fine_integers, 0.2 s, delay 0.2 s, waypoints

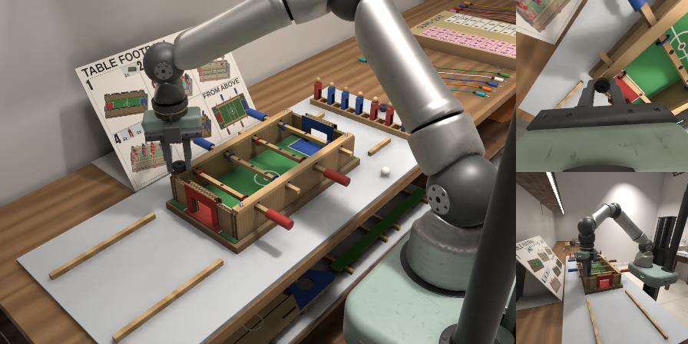R 565 164 114, 0 0 -100, -67 -74 0, 27. Base. Camera -188 711 715, 57 -59 -57, -74 -67 -4
56500,16389,11405,-29262,11310,23,2696,0,0,0

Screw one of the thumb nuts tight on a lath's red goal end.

56506,16304,11388,-21440,22877,1,2151,-29,31,1
